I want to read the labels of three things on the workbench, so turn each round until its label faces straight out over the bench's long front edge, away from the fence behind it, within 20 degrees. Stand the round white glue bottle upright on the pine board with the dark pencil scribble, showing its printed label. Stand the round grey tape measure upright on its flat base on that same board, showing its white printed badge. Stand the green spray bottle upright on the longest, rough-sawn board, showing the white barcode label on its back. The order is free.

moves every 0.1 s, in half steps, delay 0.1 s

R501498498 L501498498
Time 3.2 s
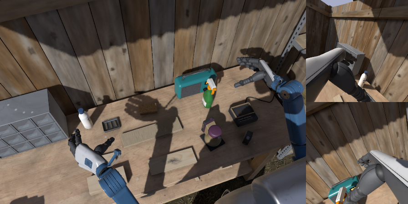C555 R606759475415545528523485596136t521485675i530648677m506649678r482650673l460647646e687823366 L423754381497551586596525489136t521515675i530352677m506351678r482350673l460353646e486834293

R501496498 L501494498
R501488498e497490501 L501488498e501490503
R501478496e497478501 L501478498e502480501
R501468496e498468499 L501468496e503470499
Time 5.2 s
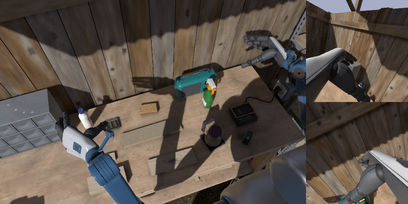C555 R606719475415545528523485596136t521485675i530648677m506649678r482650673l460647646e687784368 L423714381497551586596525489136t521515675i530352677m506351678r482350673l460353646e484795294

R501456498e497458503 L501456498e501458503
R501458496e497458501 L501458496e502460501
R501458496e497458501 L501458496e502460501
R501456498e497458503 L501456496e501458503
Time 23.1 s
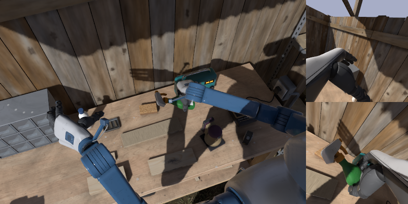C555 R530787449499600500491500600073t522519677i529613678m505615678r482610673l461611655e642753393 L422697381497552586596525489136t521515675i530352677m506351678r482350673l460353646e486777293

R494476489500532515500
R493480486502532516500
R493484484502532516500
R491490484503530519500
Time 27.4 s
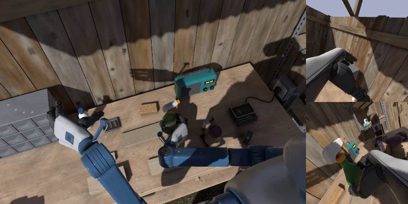C555 R512810432466544583593500538073t521519677i529613678m505615678r482609673l461611655e612772355 L422697381497552586596525489136t521515675i530352677m506351678r482350673l460353646e486777293

R503506497e491502486
R503508497e491502486
R503506497e490502487
R503504497e491502490
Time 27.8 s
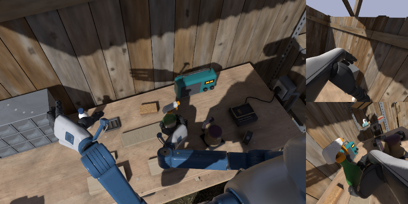C555 R512812432467544583593500537073t521519677i529613678m505615678r482609673l461611655e611772353 L422697381497551586596525489136t521515675i530352677m506351678r482350673l460353646e486777293

R501504496e490500492
hold
R503494499
hold
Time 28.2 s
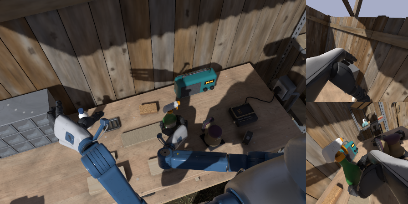C555 R512813432467544584593500537073t523520677i529614678m505615678r482609673l461611655e611773351 L422697381497551586596525489136t521515675i530352677m506351678r482350673l460353646e486777293

hold
hold
R503496497
hold
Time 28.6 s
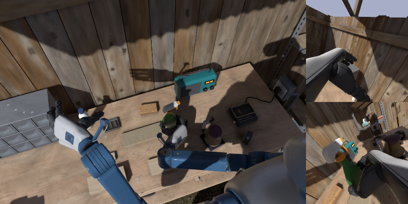C555 R512813432467544583593500537073t523519677i529613678m505615678r482609673l461611655e611773351 L422697381497551586596525489136t521515675i530352677m506351678r482350673l460353646e486777293

R503498499t500516498i500491499m501494499r500498500
Rt499500500i500499500m500499500r500500501
Rt500499500i500501500m500501500r500501500l500501500
hold
